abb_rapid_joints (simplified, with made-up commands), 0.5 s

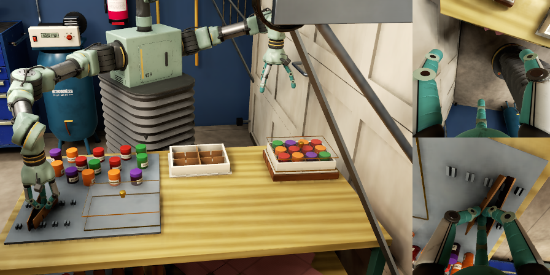R joints 95 70 -109 60 -109 94 -83, 455 -635 48, 0 0 -100, -73 -68 0, 0, tips 0 -9 146, 6 5 146, -6 5 146. L joints 114 51 -100 97 -114 120 -73, 490 305 235, 0 0 -100, 22 -98 0, 142, tips 0 82 147, 71 -41 147, -71 -41 147. Torso joints 287. Base. Camera 1525 -884 769, -69 56 -45, 63 78 0
T_ROB_R: MoveAbsJ [95.4,70.4,-109.2,60.0,-109.2,94.1,-82.9], v10, fine, tool0;
T_ROB_R: g_MoveTo 0.0;
T_ROB_R: Set_thumb [0.0,-8.8,146.4];
T_ROB_R: Set_index [5.9,4.7,146.1];
T_ROB_R: Set_middle [-5.9,4.9,146.0];
T_ROB_L: MoveAbsJ [114.4,51.1,-100.3,97.0,-114.5,119.5,-72.7], v10, fine, tool0;
T_ROB_L: g_MoveTo 142.1;
T_ROB_L: Set_thumb [0.0,82.0,146.6];
T_ROB_L: Set_index [71.1,-41.0,146.5];
T_ROB_L: Set_middle [-71.1,-41.1,146.5];
Set_torso [287.3];
Set_base [0.0,0.0,0.0];

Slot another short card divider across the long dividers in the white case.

T_ROB_R: MoveAbsJ [111.2,71.4,-113.8,71.3,-116.8,107.3,-79.0], v200, fine, tool0;
T_ROB_R: Set_thumb [0.0,3.8,139.9];
T_ROB_R: Set_index [-7.8,-5.0,136.2];
T_ROB_R: Set_middle [8.8,-5.3,136.2];
Set_base [0.1,0.0,0.0];
